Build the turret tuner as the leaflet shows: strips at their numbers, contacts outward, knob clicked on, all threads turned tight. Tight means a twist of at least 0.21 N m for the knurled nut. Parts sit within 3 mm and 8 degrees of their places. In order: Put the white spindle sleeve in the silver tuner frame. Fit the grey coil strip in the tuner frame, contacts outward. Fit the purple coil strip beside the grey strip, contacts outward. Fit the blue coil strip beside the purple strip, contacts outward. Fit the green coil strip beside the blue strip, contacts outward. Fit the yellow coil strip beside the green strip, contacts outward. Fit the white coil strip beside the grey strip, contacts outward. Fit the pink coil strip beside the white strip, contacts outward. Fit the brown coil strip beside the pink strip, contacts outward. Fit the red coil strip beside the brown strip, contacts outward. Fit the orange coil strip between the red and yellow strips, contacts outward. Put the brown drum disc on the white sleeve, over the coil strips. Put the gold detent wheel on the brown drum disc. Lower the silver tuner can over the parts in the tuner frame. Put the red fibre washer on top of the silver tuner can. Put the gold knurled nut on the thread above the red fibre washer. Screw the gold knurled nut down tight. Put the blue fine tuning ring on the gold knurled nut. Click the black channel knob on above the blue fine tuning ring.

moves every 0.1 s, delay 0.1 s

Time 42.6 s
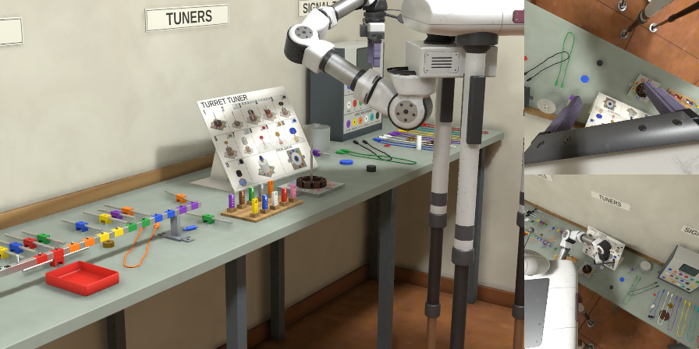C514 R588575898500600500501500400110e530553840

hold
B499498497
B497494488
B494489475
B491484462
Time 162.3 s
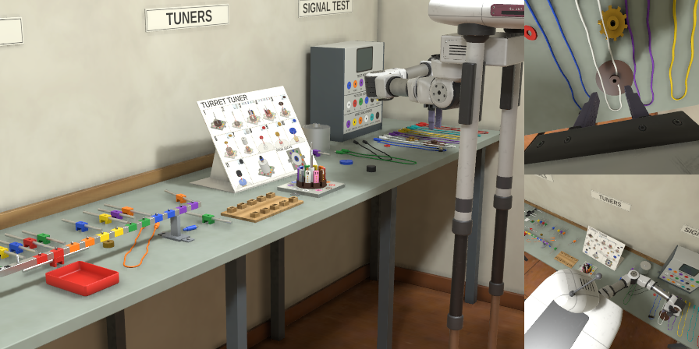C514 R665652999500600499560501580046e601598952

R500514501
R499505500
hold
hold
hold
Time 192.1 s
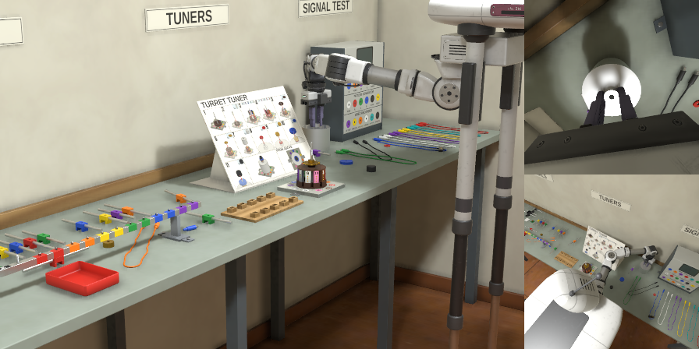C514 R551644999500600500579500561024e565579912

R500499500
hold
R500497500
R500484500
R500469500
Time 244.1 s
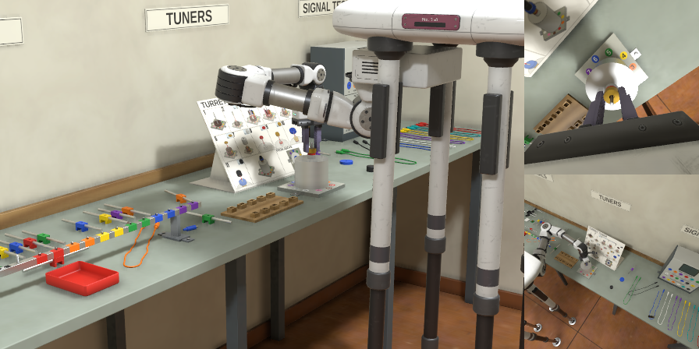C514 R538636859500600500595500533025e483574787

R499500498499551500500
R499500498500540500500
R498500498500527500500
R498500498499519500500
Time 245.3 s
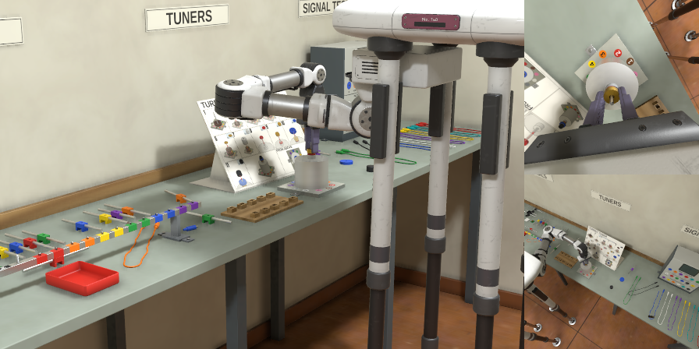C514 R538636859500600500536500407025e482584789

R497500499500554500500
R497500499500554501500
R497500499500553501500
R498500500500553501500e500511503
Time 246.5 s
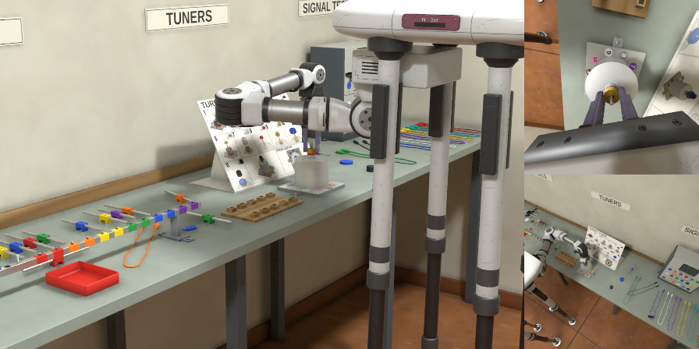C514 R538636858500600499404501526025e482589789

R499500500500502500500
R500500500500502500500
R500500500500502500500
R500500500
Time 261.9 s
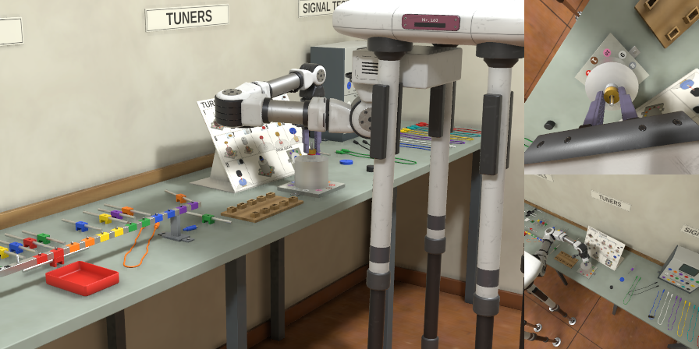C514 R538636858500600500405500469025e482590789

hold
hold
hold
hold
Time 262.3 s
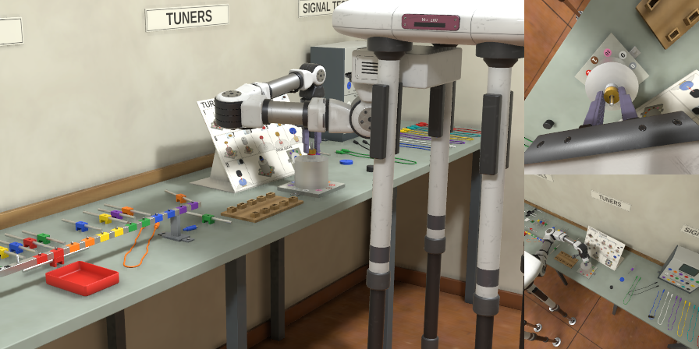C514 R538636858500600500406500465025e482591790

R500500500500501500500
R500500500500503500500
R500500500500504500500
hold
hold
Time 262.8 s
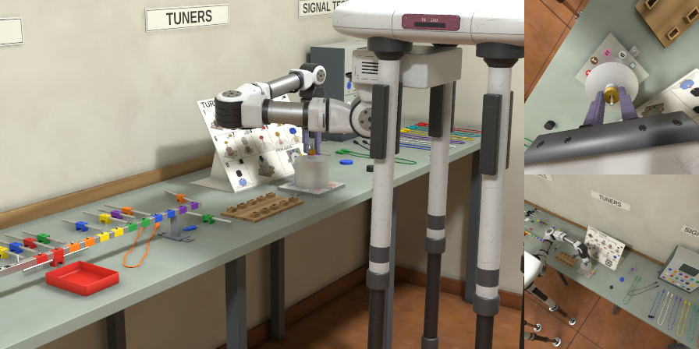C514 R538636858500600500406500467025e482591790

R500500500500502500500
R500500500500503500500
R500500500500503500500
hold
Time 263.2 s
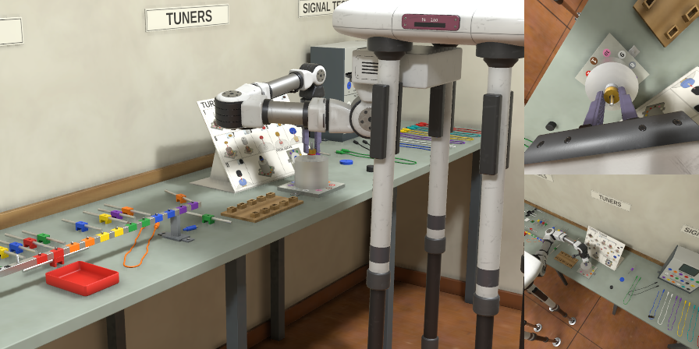C514 R538636858500600500405500469025e482591790

hold
R500500500500502500500
R500500500500504500500
hold
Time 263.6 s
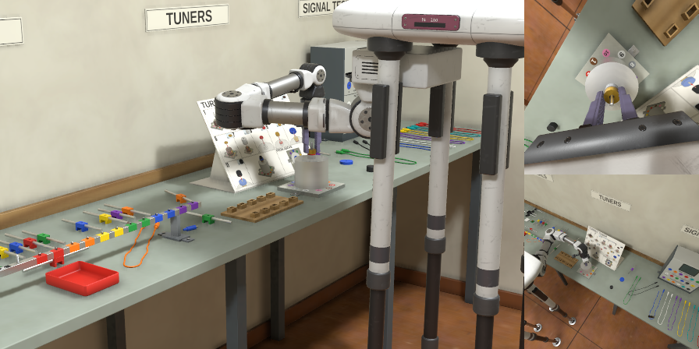C514 R538636858500600500404500471025e482591790

hold
R500500500500501500513
hold
hold
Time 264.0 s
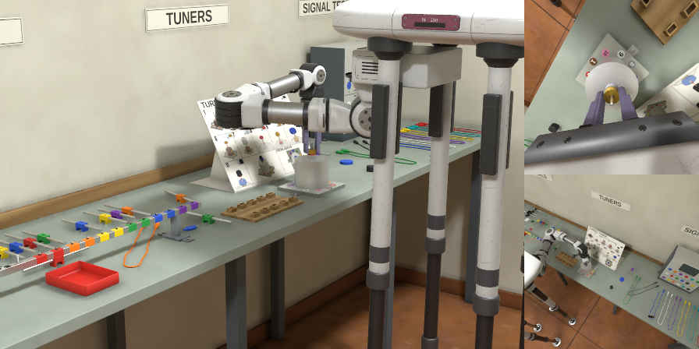C514 R538636858500600500404500472026e482591790

hold
hold
hold
R501486501e501476499
R502472505500500500503e503464503
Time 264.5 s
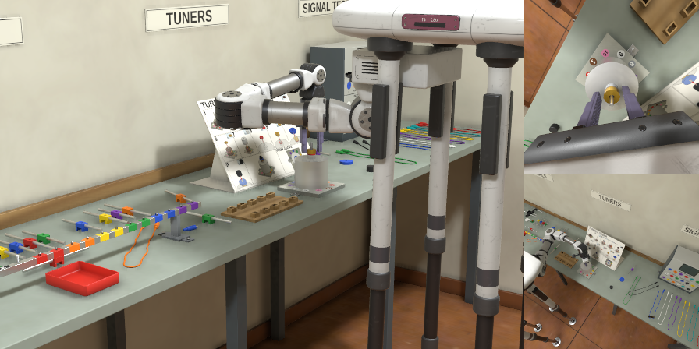C514 R538636858500600500404500473038e482591790

R508465519500499500500
R514471535500498500508
R519488548500498500500
R522505554500498500506
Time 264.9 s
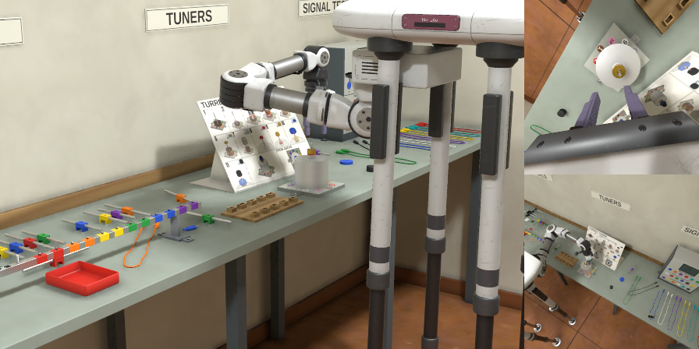C514 R542623869500600500404500471046e485578797

R522515556500497500500
R522517556501497500504
R522517556501497500500
R522517557501497500504
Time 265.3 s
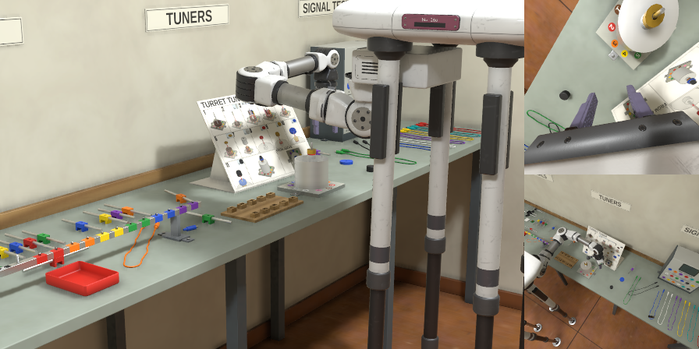C514 R552629892500600499405500468053e495579819

R522517557501497500500
R522518556501498500504
R522518556501498500500
R522518556501497500504
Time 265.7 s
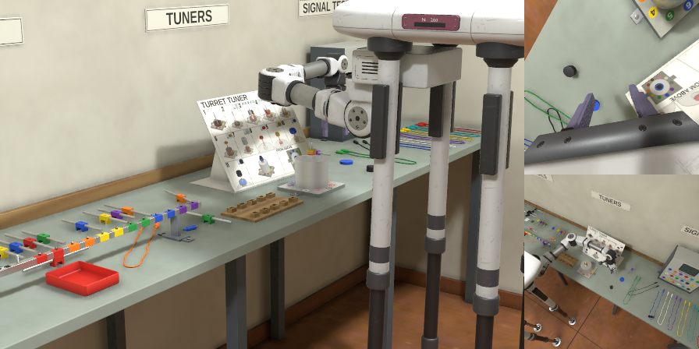C514 R562636915500600499407500464061e510582838

R522520555501497500500
R520524551501497500500
R515533539
R509539525501499501500
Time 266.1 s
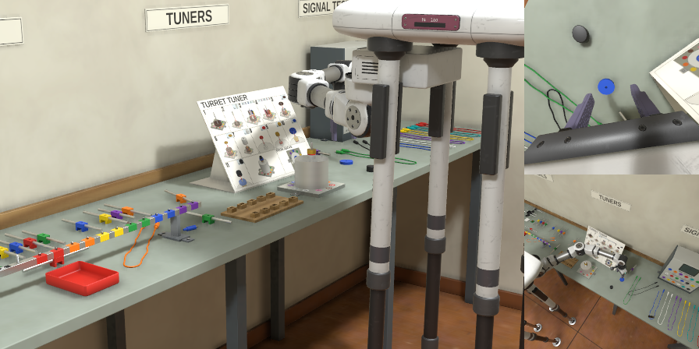C514 R571644937501600499408500460065e532586853

R503537513
R500528505
R499515501
hold
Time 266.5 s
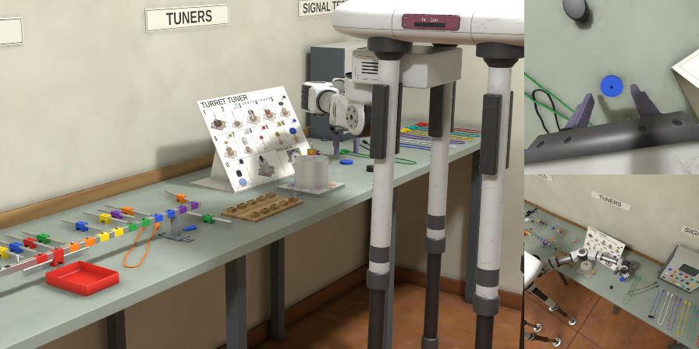C514 R573657942500600500408500460065e542593857

hold
hold
R500500500
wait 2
R500508500500500500490
R500515499
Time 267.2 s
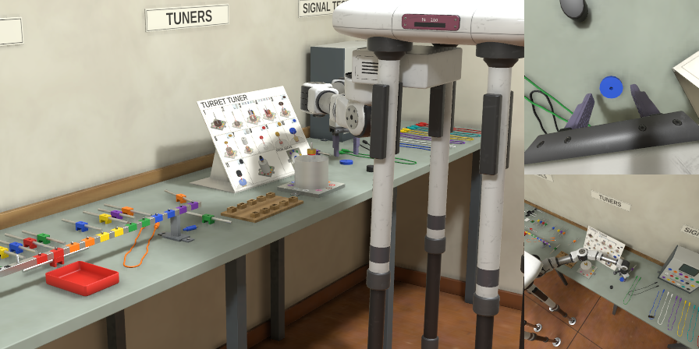C514 R572658942500600500408500460065e541594857

R501517499
R500514499
R500508500
hold
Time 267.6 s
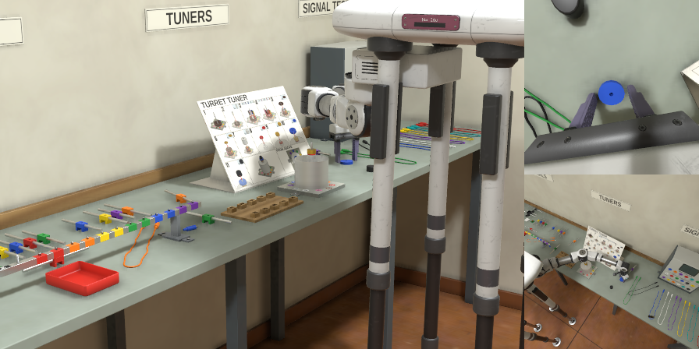C514 R573664941500600500408500460055e542597857

hold
R500500500500500500484
hold
hold
hold
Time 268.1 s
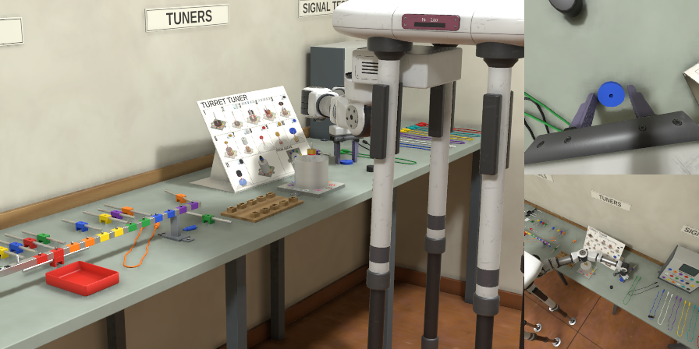C514 R572665941500600500408500460051e542597857

hold
hold
R500500500500500500493
R500500500500500500504
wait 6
R500485499
R499470496
R494458485
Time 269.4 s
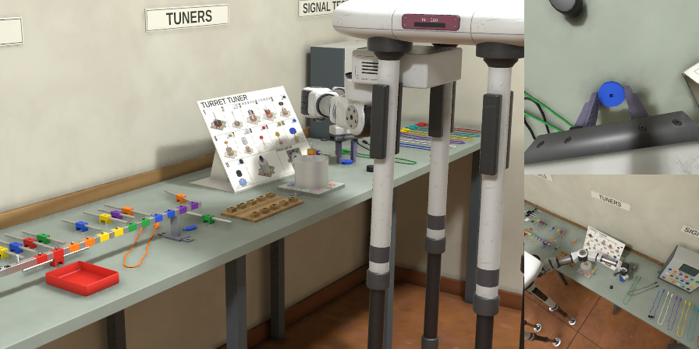C514 R572663941500600500408500460044e541596857

R489455473
R483460460
R481469451
R478476446e450489465
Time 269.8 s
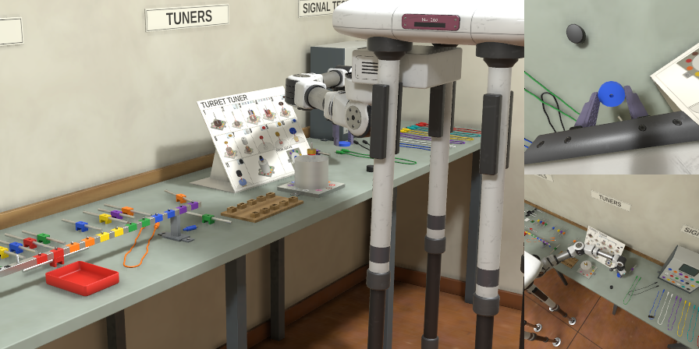C514 R568645931500600501408500460044e527587851

R478477446e454492462
R478477445e459490461
R478477445
R478477445
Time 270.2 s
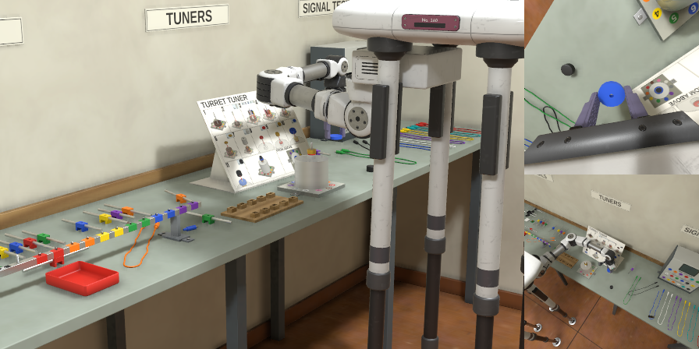C514 R559635909500600501408500460044e507582835

R478477446
R479477446
R479477446
R478477445
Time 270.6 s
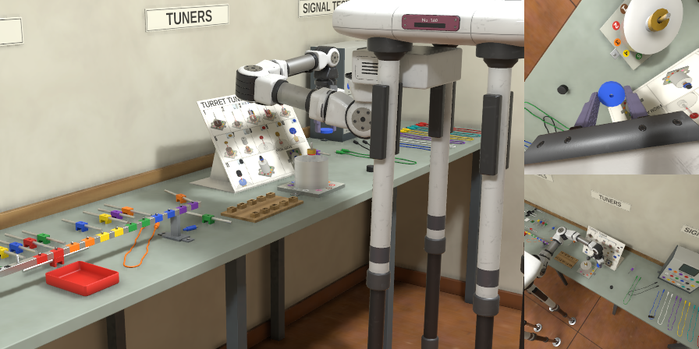C514 R550625886500600501408500460044e493577816

R478480446
R481495452
R485511461
R491521477
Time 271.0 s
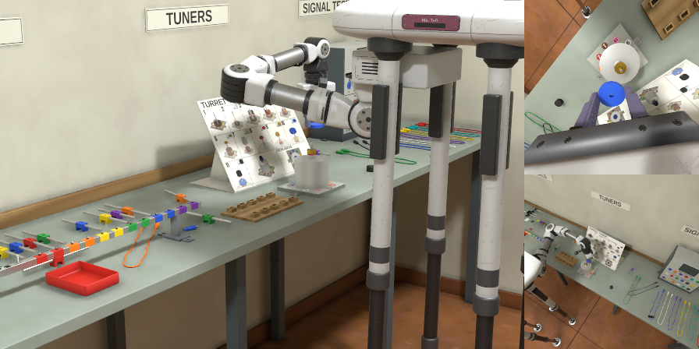C514 R541618865500600501408500460044e485575795

R496521491
R499514498
hold
hold
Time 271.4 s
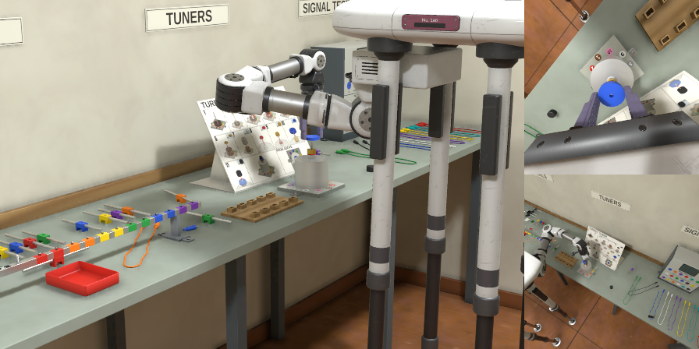C514 R538626859500600500408500460044e482580789

hold
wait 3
R500501501
R499502501
R499504501
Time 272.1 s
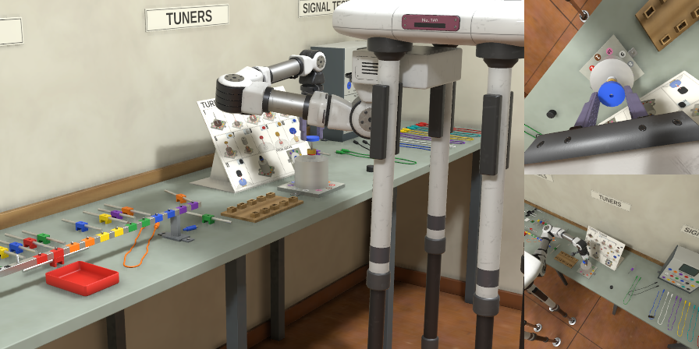C514 R538626859500600500408500460044e482580789

R500505501
R501505500
R500505500
R500505500
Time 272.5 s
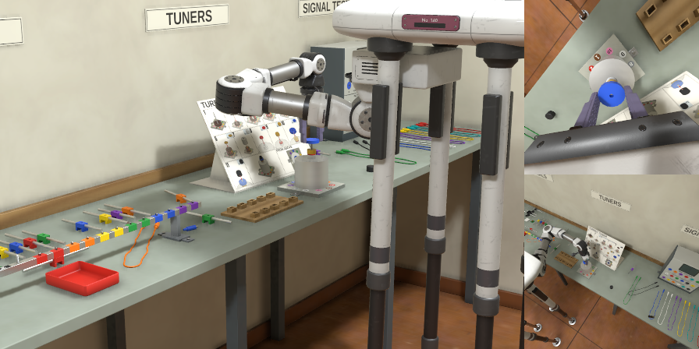C514 R538628859500600500408500460044e482581789

R500505500
R500505500
R500505500
R500505500
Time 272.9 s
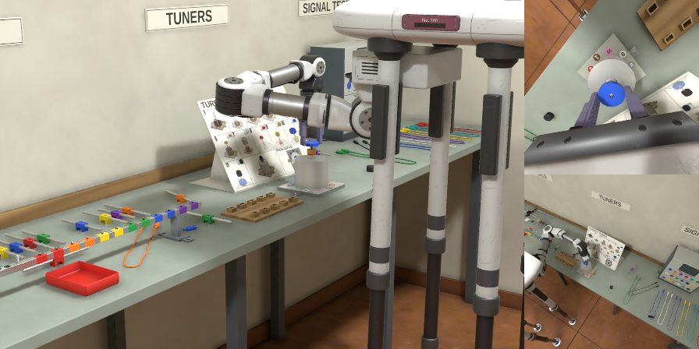C514 R538630859500600500408500460044e482582789

R500505500
R500505500
R500505500
R500504500
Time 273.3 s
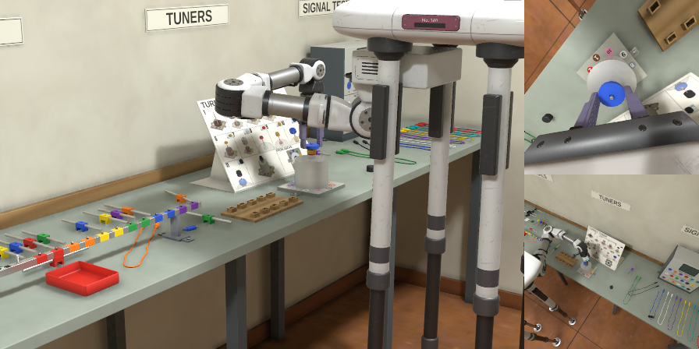C514 R538633859501600500408500460044e482583789

hold
hold
hold
R500500500500500501512
hold
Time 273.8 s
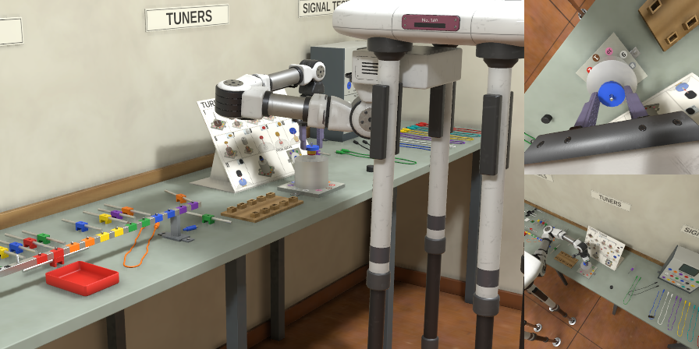C514 R538633859500600500408500460044e482584789

hold
hold
hold
hold
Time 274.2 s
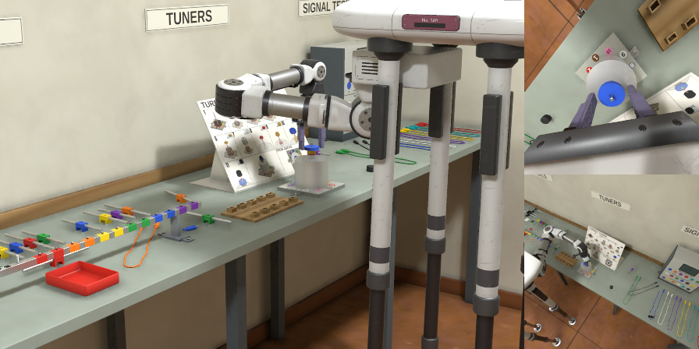C514 R538633859500600500408500460056e482583789

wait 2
R501487501
R504474504
R514474515
R525483528
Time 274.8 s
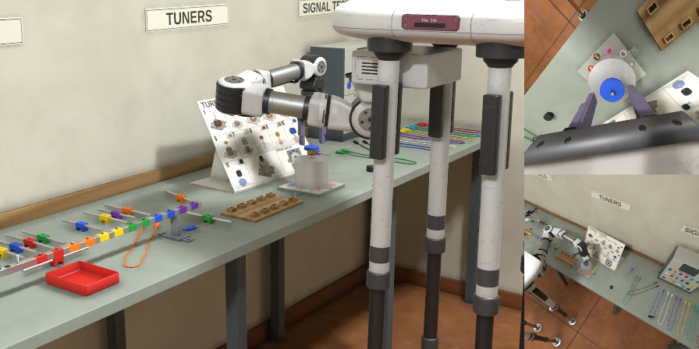C514 R539628860500600500408500460056e483580790

R534499537
R538511541
R539517542
R539518543
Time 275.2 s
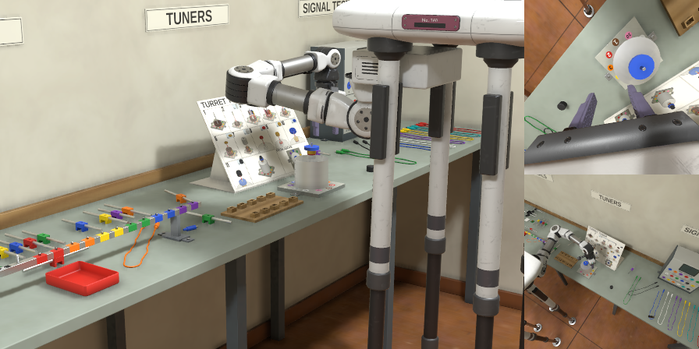C514 R552626873499600500408499460056e490577809

R539518543
R540518543501500499500
R540519543
R539519543501500499497
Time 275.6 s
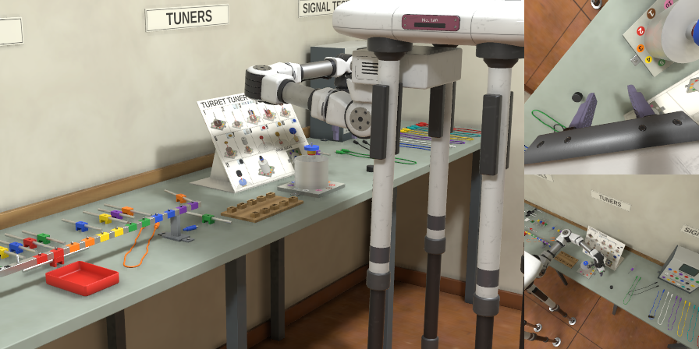C514 R568634891500600500408499460056e503579830

R539519542
R537522540500500500500
R529529532
R519535522
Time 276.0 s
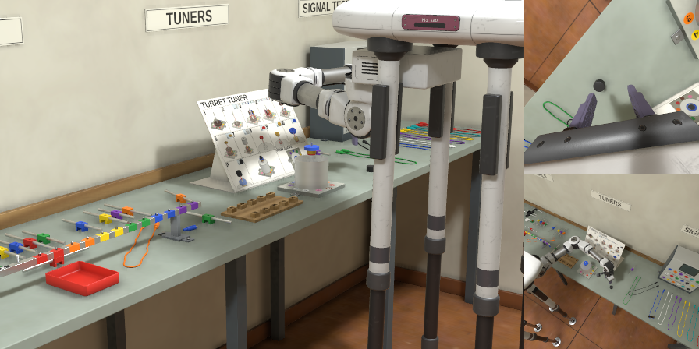C514 R585642908500600499408500460054e520583846

R508533511
R502525503
R500513500
R500504500
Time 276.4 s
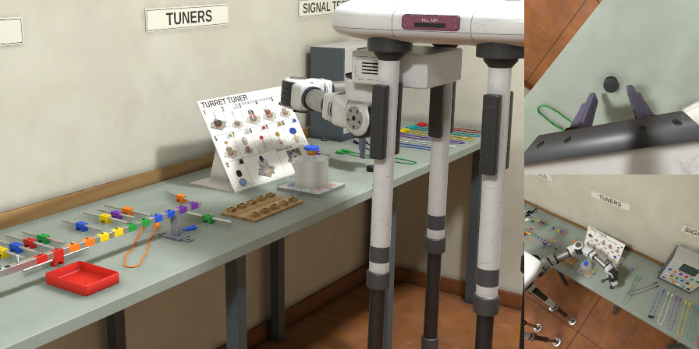C514 R590655914500600499408500460053e527590851

hold
hold
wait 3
R500508499500491500490e499508500
R501515498500483500488
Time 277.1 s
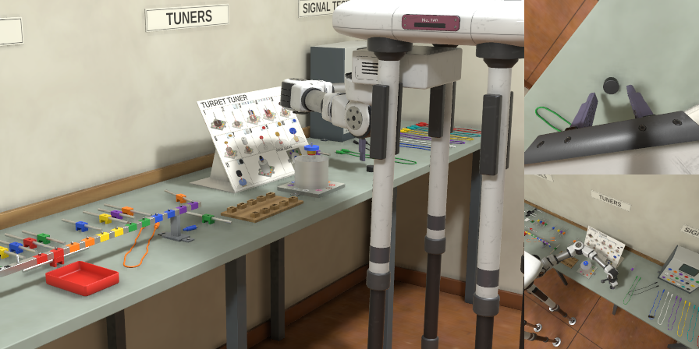C514 R590656914500600500408500460053e527590851

R501519499500486500500
R500517500500493500500
R500511500
R500503500500499500477
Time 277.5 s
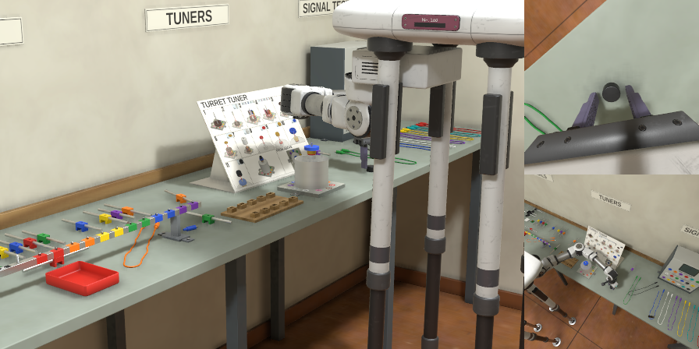C514 R590662913500600500417500444042e527595851

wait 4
R500500500
hold
hold
R499486499
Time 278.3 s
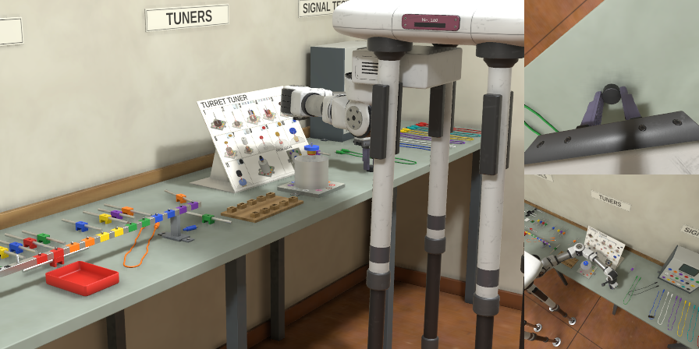C514 R590663913500600500417500444030e527595851

R497470497
R490457490
R482454480500500500500
R472458470
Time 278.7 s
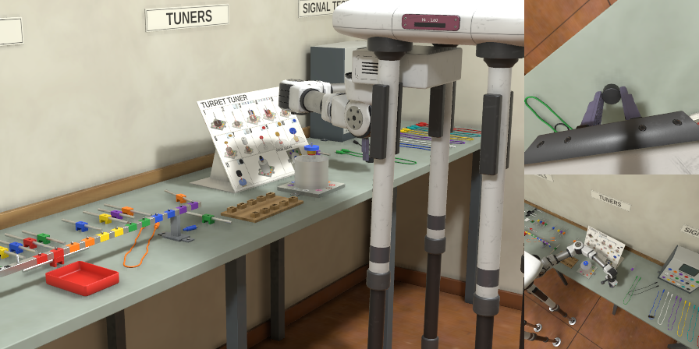C514 R589653912500600500417500444030e524590849

R465466463
R462471459
R461473458
R461474458
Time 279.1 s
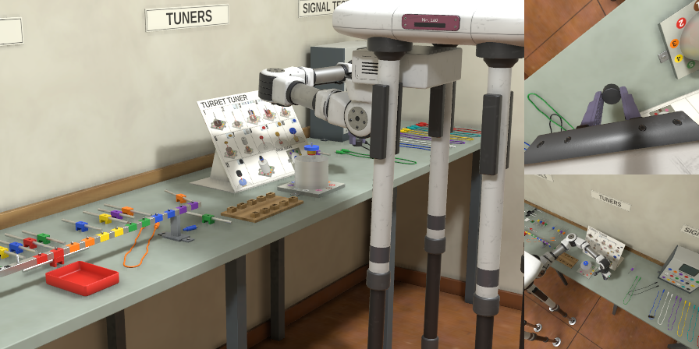C514 R575637898500600501417501444030e508581836

R461474458
R461473458
R461473458
R461474458
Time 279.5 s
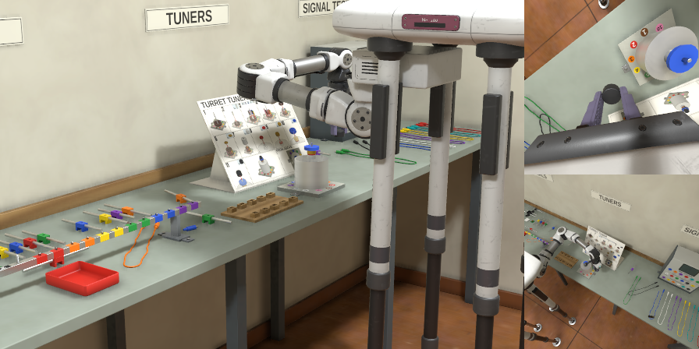C514 R559626880500600501417501444030e494576817

R461477459e482488446
R465491463e487487448
R471507469e489498455
R482519481e492508472
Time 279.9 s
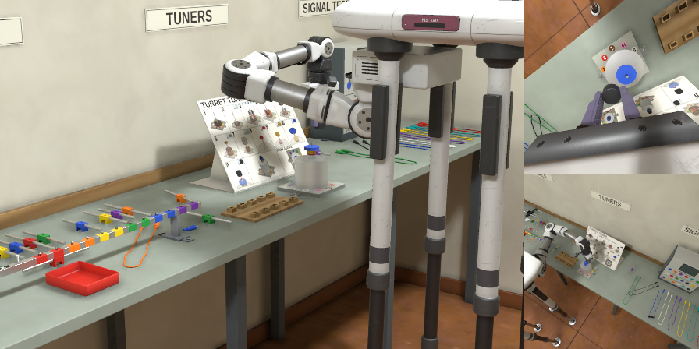C514 R543617864500600500418500443030e486571795

R493522493
R499514499
hold
hold
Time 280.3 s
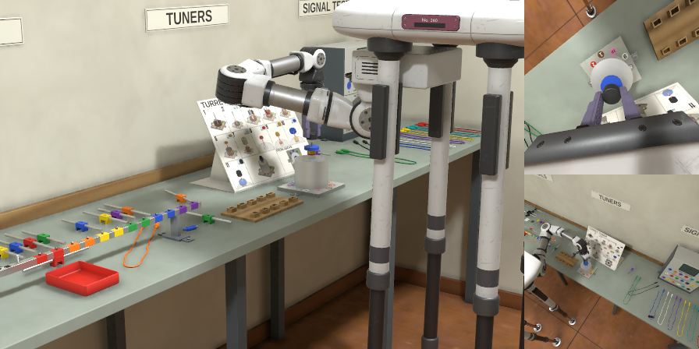C514 R538624859500600500417500444030e483574788

hold
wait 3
R499502501
R499505501
R500507500
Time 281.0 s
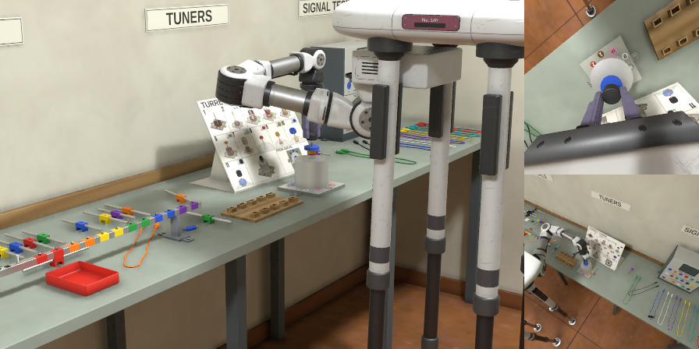C514 R538625859500600500417500444030e483574788

R500509500
R500510500
R500509500
R500508500
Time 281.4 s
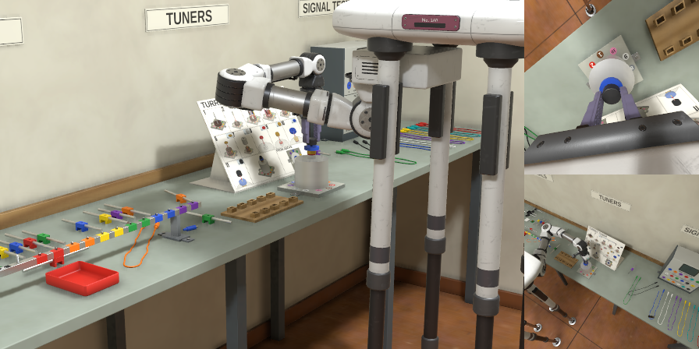C514 R538629859500600500417500444030e483576788

R500507500
R500509500
R500512500
hold
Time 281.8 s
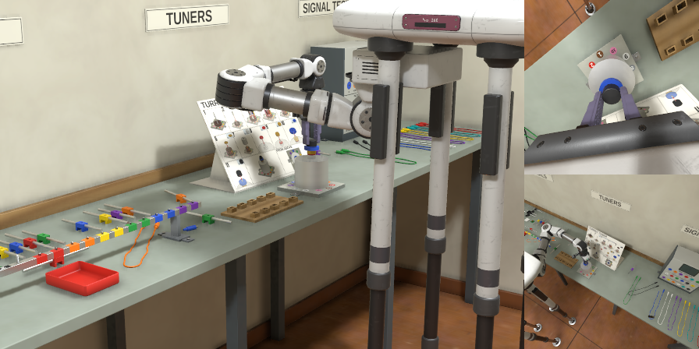C514 R538629859500600500417500444030e483577788

hold
R500505500
R500500500
R500498500
hold
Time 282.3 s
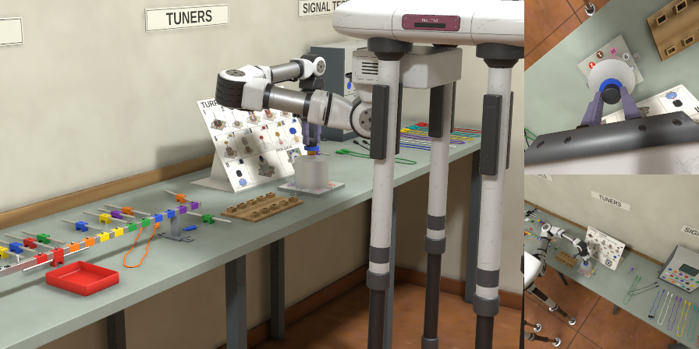C514 R538630859500600500417500444030e483577788

hold
R500500500
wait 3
R500499500500500500512
hold
R500498500
hold
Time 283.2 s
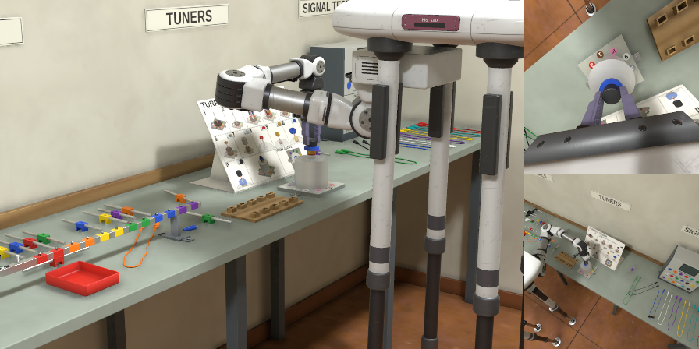C514 R538630859501600500418501443031e483577788

hold
hold
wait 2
R500483500
R500464500
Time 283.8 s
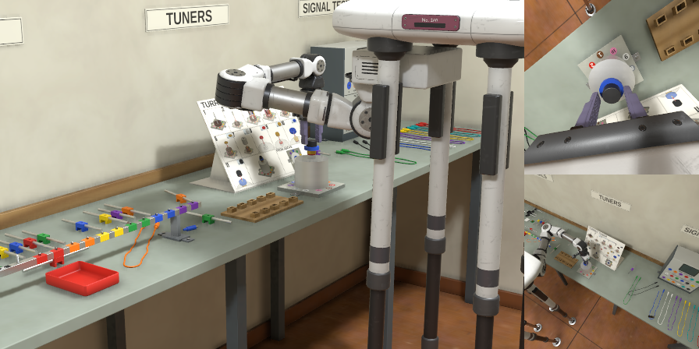C514 R538629859500600500417500444042e483577788

R500448500
R500442500
R500449500
R501464500
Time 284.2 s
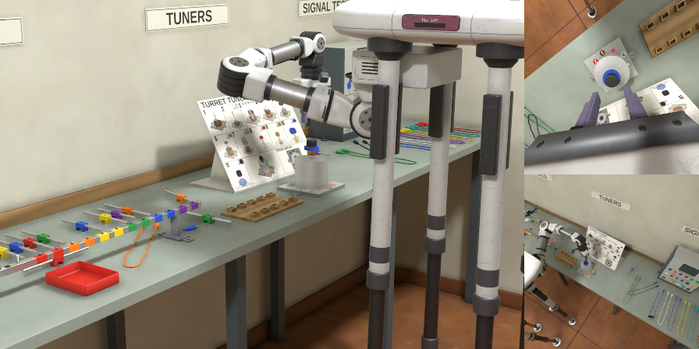C514 R538610859500600500418500443042e485567788

R501481500
hold
hold
hold
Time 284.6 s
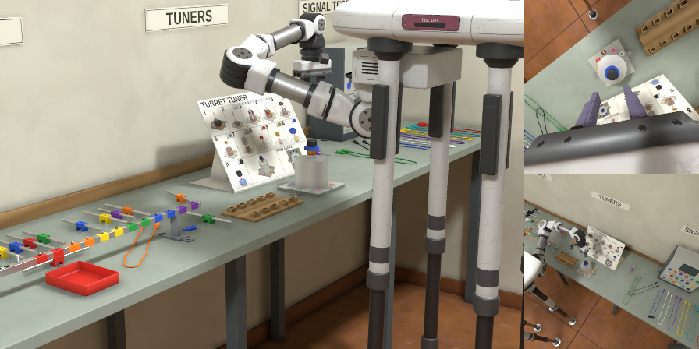C514 R538600859500600500418500443042e486563788

hold
hold
hold
hold
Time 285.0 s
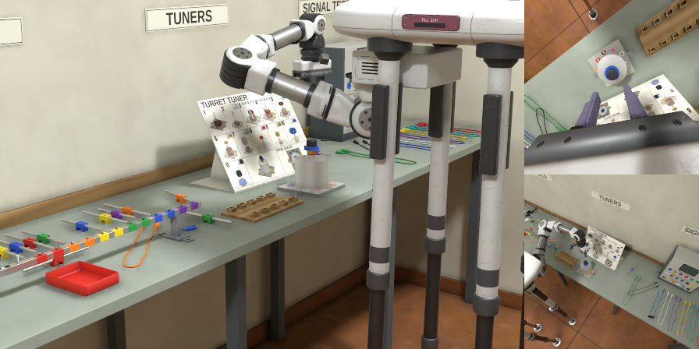C514 R538600859500600500418500443042e486563788

hold
hold
hold
hold
